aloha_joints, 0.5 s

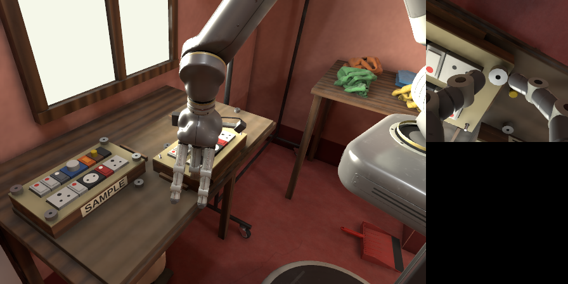R joints -36 30 6 118 -27 37 -84, 437 289 100, 8 -7 -99, -65 75 -11, 27, tips 0 -26 175, 30 124 157, 0 24 178, -30 125 157. Torso joints 768. Camera 4 662 566, 59 -57 -57, -66 -75 7
[-0.621, 0.530, 0.111, 2.058, -0.477, 0.654, -1.472, 0.18, 0.000, -0.026, 0.175, 0.030, 0.124, 0.157, 0.000, 0.024, 0.178, -0.030, 0.125, 0.157, 0.768]

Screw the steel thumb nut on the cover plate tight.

[-0.504, 0.562, 0.247, 2.050, -0.613, 0.673, -2.098, 0.18, 0.000, -0.026, 0.175, 0.030, 0.124, 0.157, 0.000, 0.024, 0.178, -0.030, 0.125, 0.157, 0.768]
